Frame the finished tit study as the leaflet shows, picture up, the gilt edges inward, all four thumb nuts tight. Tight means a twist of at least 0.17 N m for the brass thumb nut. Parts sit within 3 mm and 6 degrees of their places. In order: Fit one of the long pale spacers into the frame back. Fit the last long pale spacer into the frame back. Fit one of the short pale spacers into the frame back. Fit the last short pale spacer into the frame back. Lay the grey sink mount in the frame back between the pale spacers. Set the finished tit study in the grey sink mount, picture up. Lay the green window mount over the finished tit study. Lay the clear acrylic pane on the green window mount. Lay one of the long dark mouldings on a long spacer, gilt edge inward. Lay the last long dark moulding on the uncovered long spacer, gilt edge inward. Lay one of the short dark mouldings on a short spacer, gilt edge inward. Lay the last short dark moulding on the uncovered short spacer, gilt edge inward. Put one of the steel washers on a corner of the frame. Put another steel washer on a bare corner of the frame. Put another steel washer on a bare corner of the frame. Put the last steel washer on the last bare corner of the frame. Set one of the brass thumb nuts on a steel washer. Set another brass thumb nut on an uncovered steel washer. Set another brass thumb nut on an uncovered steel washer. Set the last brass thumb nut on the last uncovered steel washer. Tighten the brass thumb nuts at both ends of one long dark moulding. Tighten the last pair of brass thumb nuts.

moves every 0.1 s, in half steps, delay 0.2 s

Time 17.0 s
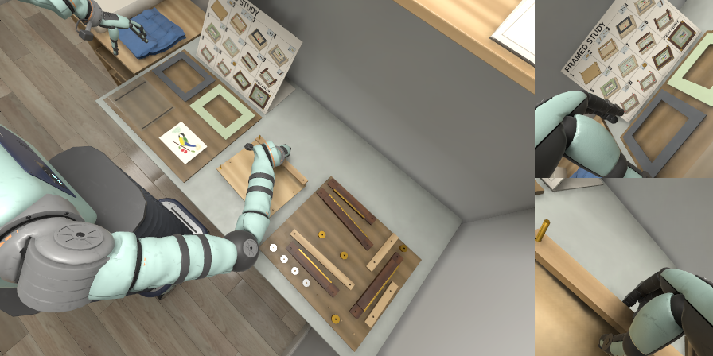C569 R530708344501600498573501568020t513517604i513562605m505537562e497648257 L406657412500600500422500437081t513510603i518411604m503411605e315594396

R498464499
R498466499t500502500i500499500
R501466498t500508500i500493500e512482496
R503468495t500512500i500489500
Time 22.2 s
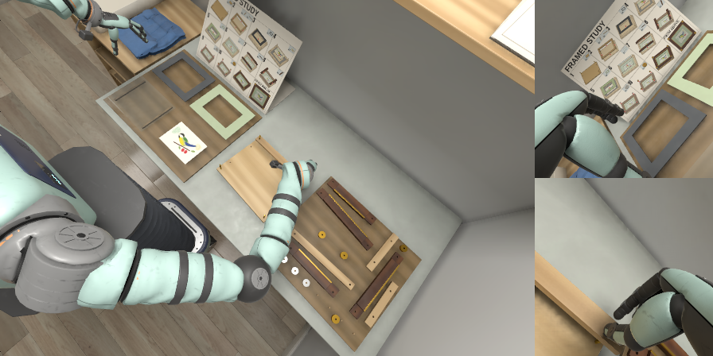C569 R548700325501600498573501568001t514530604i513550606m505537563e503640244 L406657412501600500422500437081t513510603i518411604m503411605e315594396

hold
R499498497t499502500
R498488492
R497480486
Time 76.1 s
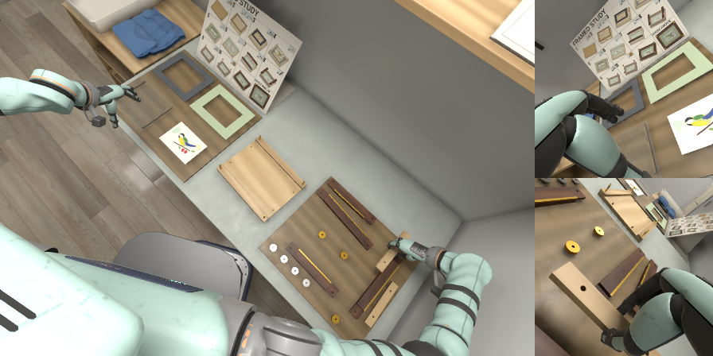C569 R618698264500600500430500571010t513523605i513554605m505537555e584632205 L414657352500600500459500409081t513510603i518411604m503411605e340594297

R477496508
R442494527500502500500m500501499e499490473
R417494540
R408494543
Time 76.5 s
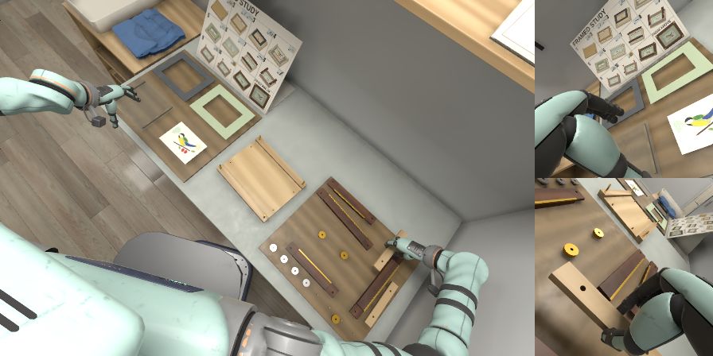C569 R613698266500600500430500571010t513523605i513555605m505537553e584631202 L414657352500600500459500409081t513510603i518411604m503411605e340594297

R406492544
R408494543
R408494543501502502500
R408494543
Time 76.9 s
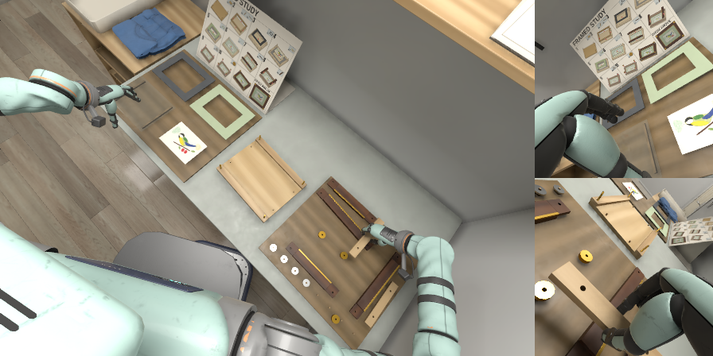C569 R590697277500600499430500572010t513523605i513555605m505538553e583631199 L414657352500600500459500409081t513510603i518411604m503411605e340595297

R408494543
R409492545
R408492543
R408494543501502502500
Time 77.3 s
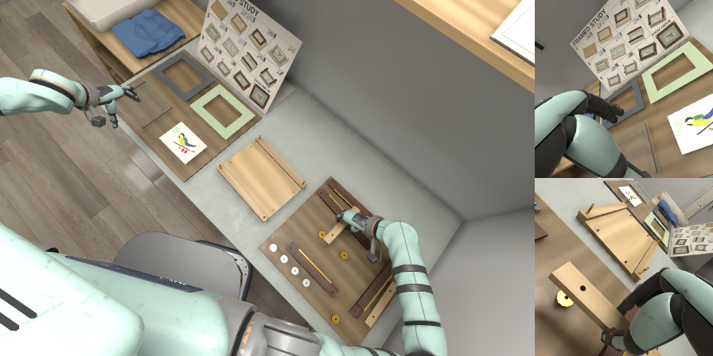C569 R573697286500600500431500572010t513523605i513555605m505538553e584632202 L414657352500600500459500409081t513510603i518411604m503411605e340595297

R408494543
R410494544
R409494543500500500500
R409494543
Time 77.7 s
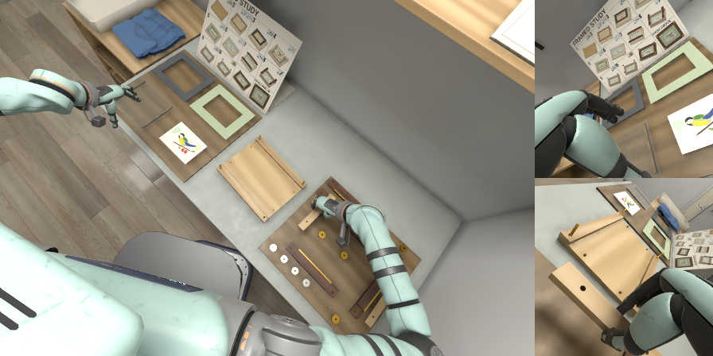C569 R553696296500600499432500573010t513523605i513555605m505538553e583637211 L414657352500600500459500409081t513510603i518411604m503411605e340595297

R416502539
R431520533501502502500
R454536520
R480550509
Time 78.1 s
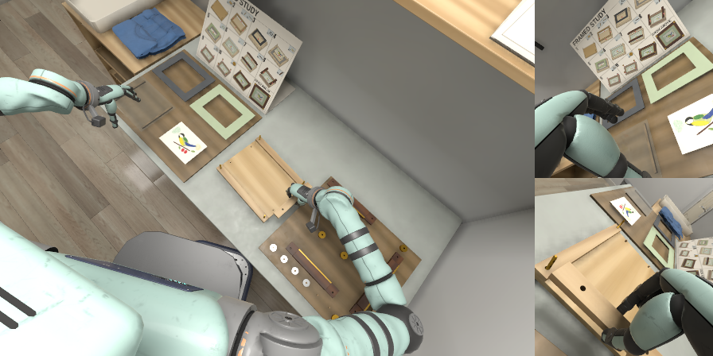C569 R535698305500600499432501573010t513523605i513555605m505538553e579645222 L414657352500600500459500409081t513510603i518411604m503411605e340594297

R496544500
hold
R501502497
hold
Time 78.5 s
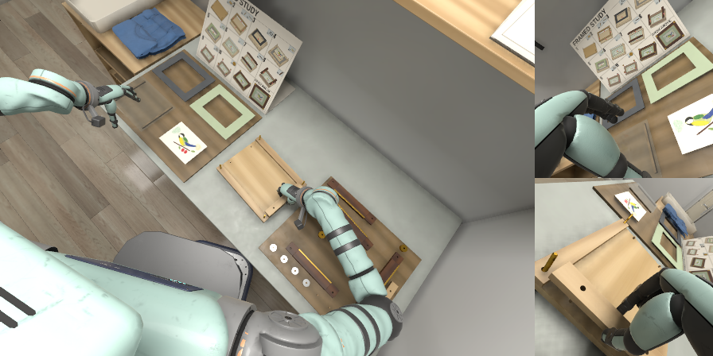C569 R533707306499600499432500574010t513523605i513555605m505538553e575651224 L414657352500600500459500409081t513510603i518411604m503411605e340594297

hold
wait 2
R503496496
hold
hold
